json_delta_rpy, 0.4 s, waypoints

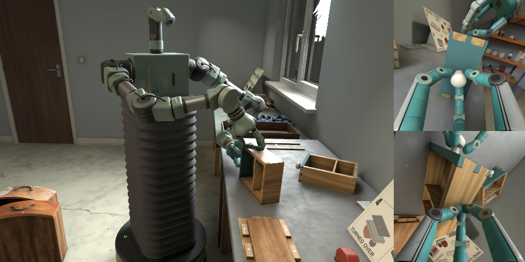R 582 188 990, 23 52 -82, 32 75 57, 0, tips 0 -1 144, 5 7 146, -5 7 146. L 479 214 901, 98 -22 1, -16 -69 70, 27, tips 0 21 146, 19 -11 146, -19 -11 147. Base. Camera 1309 -467 1365, -84 45 -31, 47 88 1

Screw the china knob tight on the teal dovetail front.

{"right": {"position": {"x": 0.1, "y": 0.7, "z": -7.6}, "rotation": {"roll": -0.5, "pitch": 0.3, "yaw": -0.1}, "grip": 0.26, "thumb": {"thumb_x": 0.0, "thumb_y": 21.0, "thumb_z": -15.3}, "index": {"index_x": -31.0, "index_y": -22.0, "index_z": -29.0}, "middle": {"middle_x": 31.0, "middle_y": -21.8, "middle_z": -29.3}}, "left": {"position": {"x": 0.7, "y": 0.3, "z": -0.7}, "rotation": {"roll": 8.3, "pitch": -1.6, "yaw": -0.1}, "grip": 0.07, "thumb": {"thumb_x": 0.0, "thumb_y": -8.1, "thumb_z": -3.5}, "index": {"index_x": -13.4, "index_y": 7.6, "index_z": -6.5}, "middle": {"middle_x": 13.5, "middle_y": 7.5, "middle_z": -6.6}}, "base": {"forward": -0.1, "left": 0.0, "turn_left": 0.0}}
